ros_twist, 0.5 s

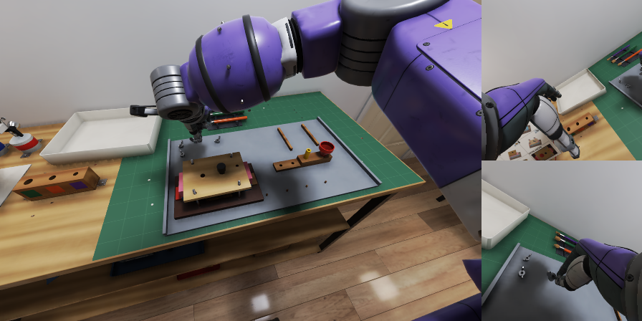R 586 4 97, 6 -2 -100, 96 -27 6, 0, tips 14 39 124, 16 52 126, 6 44 65, -10 41 58. L 477 353 328, 0 0 -100, -100 0 0, 96, tips 15 12 123, 21 -106 124, 4 -106 125, -13 -107 122. Base. Head -14 48. Camera 177 -19 425, 65 -16 -74, -24 -97 0

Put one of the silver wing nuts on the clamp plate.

right_twist: {linear: {x: -0.109, y: 0.027, z: 0.058}, angular: {x: 0.01, y: -0.05, z: 1.44}}
right_gripper: {position: 0.000}
right_thumb: {thumb_x: 0.002, thumb_y: 0.001, thumb_z: -0.001}
right_index: {index_x: 0.000, index_y: 0.000, index_z: 0.000}
right_middle: {middle_x: 0.000, middle_y: 0.002, middle_z: -0.004}
right_ring: {ring_x: 0.000, ring_y: 0.002, ring_z: -0.002}
left_twist: {linear: {x: 0.000, y: 0.000, z: 0.000}, angular: {x: 0.00, y: 0.00, z: 0.00}}
left_gripper: {position: 0.096}
left_thumb: {thumb_x: 0.000, thumb_y: 0.000, thumb_z: 0.000}
left_index: {index_x: 0.000, index_y: 0.000, index_z: 0.000}
left_middle: {middle_x: 0.000, middle_y: 0.000, middle_z: 0.000}
left_ring: {ring_x: 0.000, ring_y: 0.000, ring_z: 0.000}
cmd_vel: {linear: {x: 0.000, y: 0.000}, angular: {z: 0.000}}
head: {pan: 0.00, tilt: 0.00}
